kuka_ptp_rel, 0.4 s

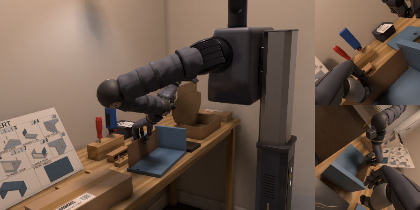R joints 73 49 -91 119 82 -45 -30, 425 -67 187, 18 2 -98, -6 100 1, 23, tips 15 28 125, 21 66 125, 4 66 126, -12 66 122, -28 69 109. L joints 67 43 -112 126 6 -75 103, 433 119 95, 14 -3 -99, -99 7 -14, 0, tips 16 -39 123, 22 -52 126, 6 -49 124, -12 -46 121, -28 -49 109. Torso joints 745. Base. Camera -384 1145 569, 56 -79 -23, -82 -57 -4

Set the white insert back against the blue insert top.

R: GRIP(23.1)
L: PTP_REL {A1 -0.51, A2 0.74, A3 -0.04, A4 -0.07, A5 -0.99, A6 1.26, A7 0.48}
